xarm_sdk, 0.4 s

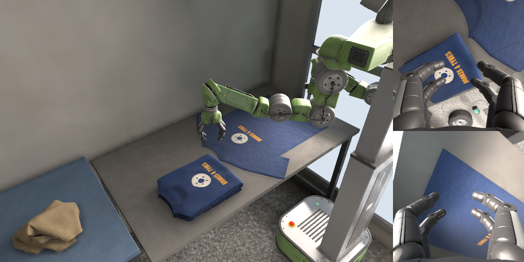R 331 -115 158, 0 0 -100, -52 85 1, 59, tips 18 -42 147, 18 33 146, -18 33 146, -18 -33 146. L 399 547 225, 0 1 -100, -52 -85 -1, 59, tips 18 42 147, 18 -33 146, -18 -33 146, -18 33 146. Base. Camera -497 1207 1106, 67 -43 -60, -58 -81 -6
right.set_servo_cartesian([331.2, -114.6, 158.1, 179.7, -0.1, -148.4])
right.set_gripper_position(400)
right.move_thumb(18.4, -42.2, 146.6)
right.move_index(18.4, 33.2, 145.8)
right.move_middle(-18.4, 33.2, 145.8)
right.move_ring(-18.4, -33.3, 145.6)
left.set_servo_cartesian([399.4, 547.5, 224.8, -179.6, 0.3, -31.4])
left.set_gripper_position(398)
left.move_thumb(18.4, 41.8, 146.6)
left.move_index(18.4, -33.3, 145.9)
left.move_middle(-18.4, -33.3, 145.9)
left.move_ring(-18.4, 33.3, 145.9)
base.move(0.0, 0.0, 0.0)

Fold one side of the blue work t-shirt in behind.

right.set_servo_cartesian([340.4, -138.0, 134.0, 179.8, -0.1, -133.1])
right.set_gripper_position(486)
right.move_thumb(18.4, -44.2, 146.6)
right.move_index(18.4, 44.2, 146.8)
right.move_middle(-18.4, 44.2, 146.8)
right.move_ring(-18.4, -44.3, 146.5)
left.set_servo_cartesian([390.1, 503.1, 183.2, -179.9, 0.0, -46.9])
left.set_gripper_position(489)
left.move_thumb(18.4, 44.7, 147.0)
left.move_index(18.4, -45.0, 146.9)
left.move_middle(-18.4, -45.0, 146.9)
left.move_ring(-18.4, 45.0, 146.9)
